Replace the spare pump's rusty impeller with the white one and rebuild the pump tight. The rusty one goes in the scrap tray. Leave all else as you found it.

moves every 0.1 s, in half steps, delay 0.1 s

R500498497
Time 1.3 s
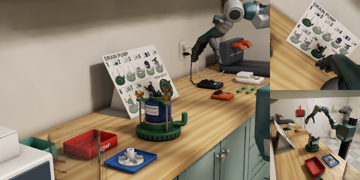C514 R574568626500600500423500564096t515488623i521606624m504606625r487607622l472604602e675528601

Rt507504501i500503499m500501500
Rt537527501i501509496m500509499r500504499
Rt557557487i503525486m500522495r499513495l497504497
Rt549581466i505530479m500538483r497528485l494509493
Rt509586453i504527478m500535479r496530480l490516486
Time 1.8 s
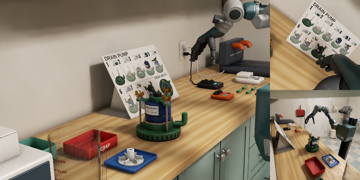C514 R574568626500600500423500564088t553514623i522616620m504617624r487612620l471605602e675528601

Rt485559464l491516485
Rt480530482i501505495m501508492r498509492l495508492
Rt489509495i499500500m501500500l498502497
Rt496494506i493477517m500474518r500489509l499498501
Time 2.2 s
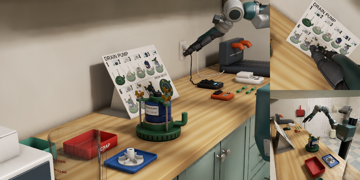C514 R574568626500600500423500564031t563599576i526639602m504652603r483642600l462620590e675528601

Rt492479512i490443526m499427519r502449521l502476513
Rt483465511i494423518m501401483r505410499l510438506
Rt471457500i498440505m502426454r506416459l515426476
Rt473463495m503468458r506454450l511451456
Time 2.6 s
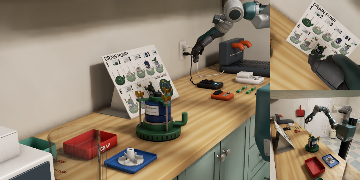C514 R574568626500600500423500564000t550582588i516584629m503575620r484586620l466587606e675528601

Rt483479494r502489469l507485464
Rt493492496m500498493l503499485
Rt497498498i500498500m500500496r500500495l501500496
R501494496t497497498i501495499
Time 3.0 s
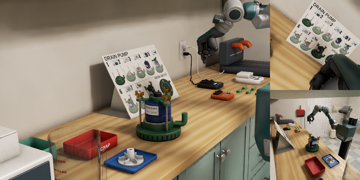C514 R574568626500600500423500564000t524547582i516553626m506543577r490540570l477538561e675528601

R501482496e503486503
R500464497e503468503
R500450497e502456501
R500446497e500456500
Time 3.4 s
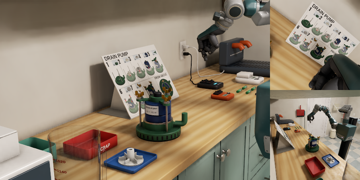C514 R574564626500600500423500564000t521544580i517548625m506544575r490540566l478538560e675525601

R501448496e500458500
R500452497e502460501
R500456497e503460503
R500456497e503458503
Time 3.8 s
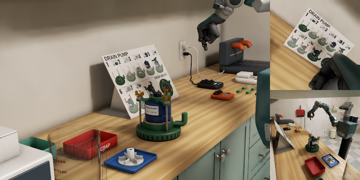C514 R574554626500600500423500564000t521544580i518548625m506544575r490540566l478538560e675515600

R501462496e503460503
R501472496e505468504
hold
hold
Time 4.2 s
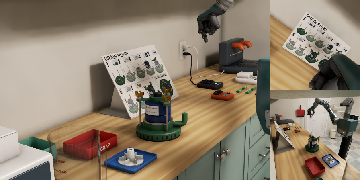C514 R574546626500600500423500564000t521544580i518548625m506544575r490540566l478538560e675507601

hold
hold
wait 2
R503498500
R510498506500504503500
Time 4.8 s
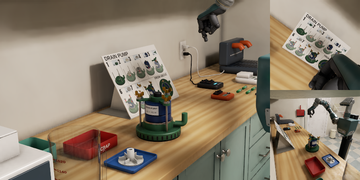C514 R574546626500600500423500564000t521544580i518548625m506544575r490540566l478538560e675506601

R520500514499508504500
R530500520498510506500
R538502527496512505500e534526500
R546504532495516506500e538532498
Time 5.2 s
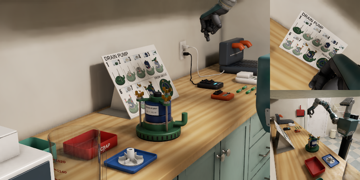C514 R578546629498600499426499567000t521544580i518548625m506544575r490540566l478538560e679509601

R551508536494518508500e544542501
R554516538492518509500e547554506
R554524538491518511500e546562508
R552532534489518509500
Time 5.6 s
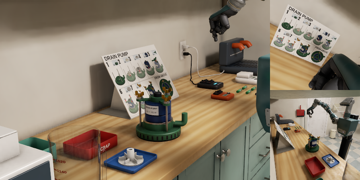C514 R588548637491599495434498575000t521544580i518548625m506544575r490540566l478538560e687517601

R545538531487518510500
R536546526485516511500
R524554521484512510500
R510558513485508508500e509590526
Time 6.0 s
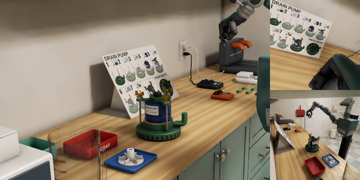C514 R597556644482598487444501583000t521544580i518548625m506544575r490540566l478538560e695532604

R494560508484506507500e497590531
R474562499485502505500e484590537
R457558489486498504500e469582542
R442552479487492502500e455574540
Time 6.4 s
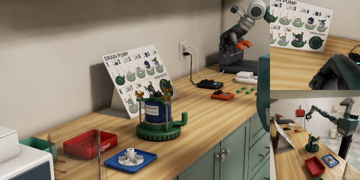C514 R596568646476594476448508585000t521544580i518548625m506544575r490540566l478538560e694551610

R431544470492490501500
R422536465496488499500e434556543
R416526457500486497500e429524540
R414514450504484495500e426504537
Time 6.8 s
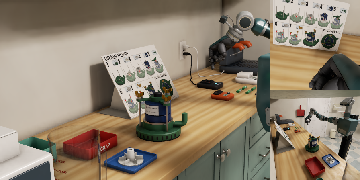C514 R582578640477592468442513580000t521544580i518548625m506544575r490540566l478538560e682566620

R415508446505482494500e423500534
R418502445509482492500e417496532
R423496445515484492500e417484526
R432490444518486492500e424476522
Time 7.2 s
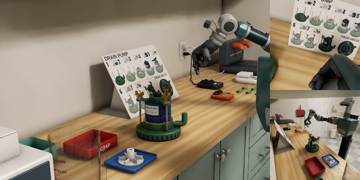C514 R565581631485594469433513573000t521544580i518548625m506544575r490540566l478538560e665566627

R438486447519486493500e430466517
R447486452519488493500
R453484457519490493500e442464506
R462486462519492493500e451456502
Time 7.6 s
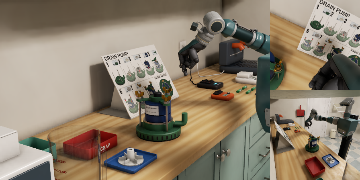C514 R552579621493598481427508568000t521544580i518548625m506544575r490540566l478538560e649561631

R469486468519492493500e460458500
R477488472517494496500e463468497
R480488477515496497500e473476498
R486490483513498498500e479480497
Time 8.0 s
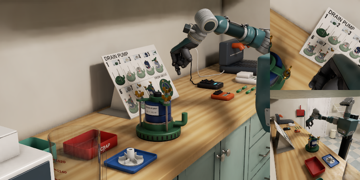C514 R545576615498600494424503564000t521544580i518548625m506544575r490540566l478538560e639553631

R492494488508498497500e484484497
R497496492
hold
R500498497
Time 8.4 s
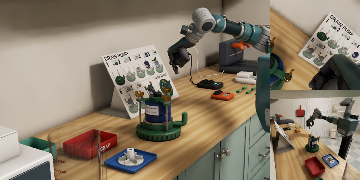C514 R543575613500600500423500563000t521544580i518548625m506544575r490540566l478538560e635549631

hold
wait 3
R500498494
R501498493
hold
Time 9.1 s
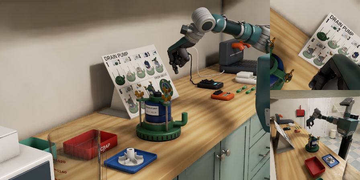C514 R543575613500600500423501563000t521544580i518548625m506544575r490540566l478538560e635549631

hold
hold
R487492491502500501500
R473488485
R459502478
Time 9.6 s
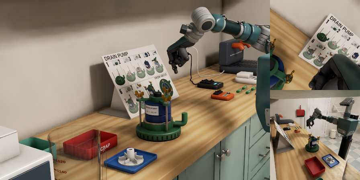C514 R542574612500600500423500563000t521544580i518548625m506544575r490540566l478538560e634549631

R454522477
R467534483
R487530491
R498518496
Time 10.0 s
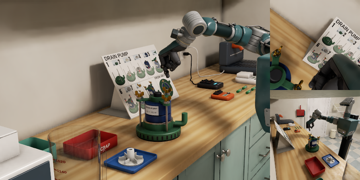C514 R534578609500600500423500563000t521544580i518548625m506544575r490540566l478538560e626549630

hold
hold
hold
R507518504
R512538510
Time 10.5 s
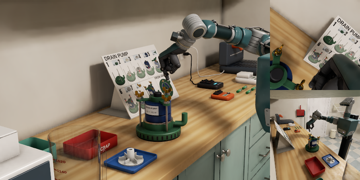C514 R534580608500600500423500563000t521544580i518548625m506544575r490540566l478538560e626550630

R512552510
R503548503e513518503
R486532498
R473512498
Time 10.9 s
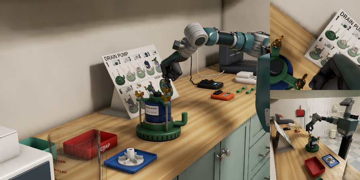C514 R536589611500600500423500563000t521544580i518548625m506544575r490540566l478538560e629555631

R473500495
R481498492
R486498488i500499500
R489498485i500499500
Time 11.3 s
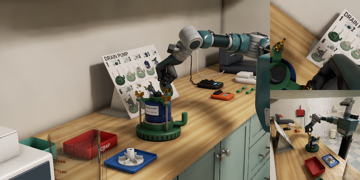C514 R531591610500600500423500563000t521544580i518548624m506544575r490540566l478538560e625555630

R489498482
R491498479
R495498475
R499498473i500499500
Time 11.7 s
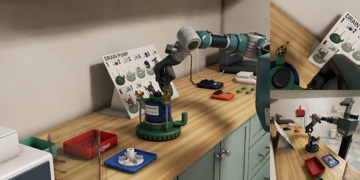C514 R529591608500600500423500563000t521544580i517548625m506544575r490540566l478538560e622555630

R500498479
hold
hold
Ri500498499
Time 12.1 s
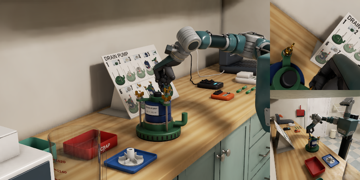C514 R529591605500600500423500563000t521544580i517549625m506544575r490540566l478538560e620555629

R505498494
R516498485
R531498476i500499500
R541498485
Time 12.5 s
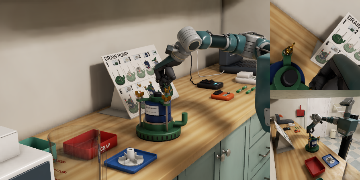C514 R530591604500600500422500563000t521544580i517547624m506544575r490540566l478538560e621555629

R543498505i499500500
R531500529
R513500543
R486500544e510498501
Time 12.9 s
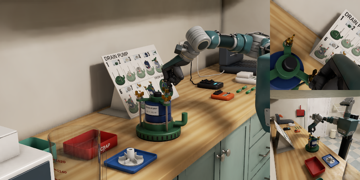C514 R537590604499600500422499563000t521544580i517547624m506544575r490540566l478538560e628555631

R466500531
R452498507i499504501
R452498483
R468498460
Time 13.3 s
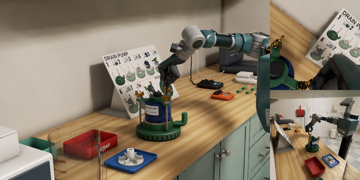C514 R533590611500600500423500563000t521544580i518545624m506544575r490540566l478538560e626555630

R492498448i499504501
R520498452i499504501
R540498466i499504501
R548498493i499504501
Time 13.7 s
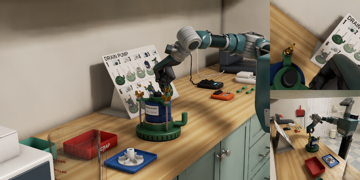C514 R529590603500600500422500563000t521544580i517548624m506544575r490540566l478538560e621554629

R544500516
R526500538
R503498545i499503501e524500502
R476498540e500496500
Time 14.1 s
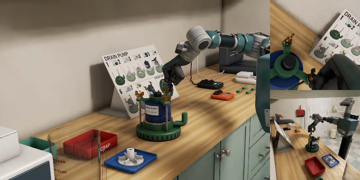C514 R538590605499600500422500563000t521544580i517547624m506544575r490540566l478538560e629556631

R458498525i499505501
R452500498
R458500472i499503501
R479498453i499502501
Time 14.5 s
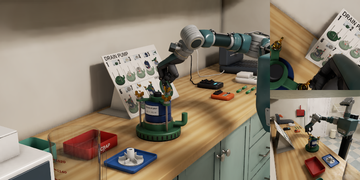C514 R531590611500600500423500563000t521544580i517549625m506544575r490540566l478538560e625555630

R503496447
R528498458i499500500
R544498477i500498499
R547498503i500497499
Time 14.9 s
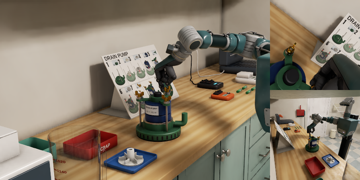C514 R530590603500600500423499563000t521544580i516555626m506544575r490540566l478538560e621554629

R540500527i500495499
R521500547i500494498e539498504
R495498551i500497499
R469498536i500498499
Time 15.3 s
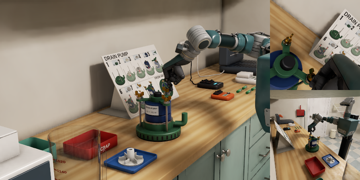C514 R538590606500600500422500563000t521544580i517548625m506544575r490540566l478538560e629555631

R453500515i499500500
R452500485i499503501
R463498463
R488498450t500501500
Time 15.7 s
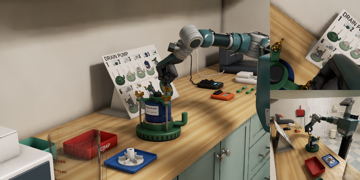C514 R531590611500600500423500563000t521543580i518544623m506544575r490540566l478538560e624555630

R512498449i499502501
R537498463
R549498486
R545498512i500498499
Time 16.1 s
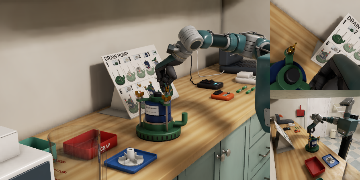C514 R531590602500600500423499563000t521544580i517551626m506544575r490540566l478538560e621554630

R532498533
R508498543i500498499e529500503
R482500545i500499500e507498501
R462500528
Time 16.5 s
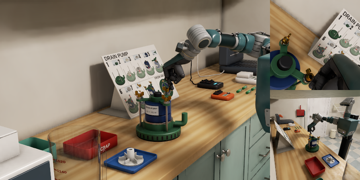C514 R538589607499600500422500563000t521544580i518546623m506544575r490540566l478538560e630555631

R452500507i500502501
R459500478i499505502
R471498460i499505502
R487498466
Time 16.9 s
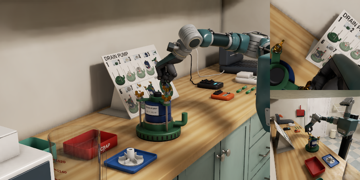C514 R530590610500600500423500563000t521544580i518545624m506544575r490540566l478538560e624555630

Ri500501500
hold
hold
R500480497i500502501
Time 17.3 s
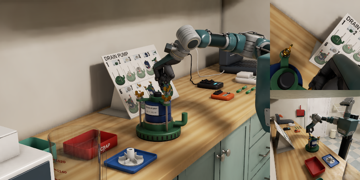C514 R528589606500600500423500563000t521544580i518546624m506544575r490540566l478538560e621554629

R497460495i500502501
R481458489
R460472482
R432486471e433482477
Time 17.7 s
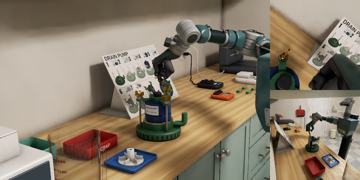C514 R527584605500600500423500563000t521544580i518548625m506544575r490540566l478538560e619552629

R416494465
R425502468
R449506477
R476506488
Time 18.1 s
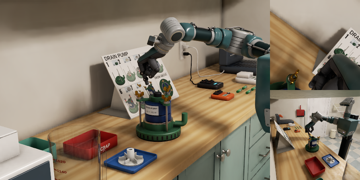C514 R512582600500600500422500563000t521544580i518548625m506544575r490540566l478538560e604549623

hold
R500498497500500500500
hold
hold
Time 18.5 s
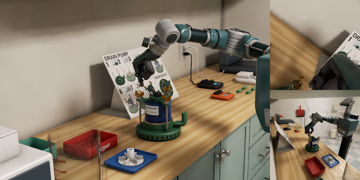C514 R509583599500600500423500563000t521544580i518548625m506544575r490540566l478538560e601550622

R500516494
R500532494
R501540496
R497534497
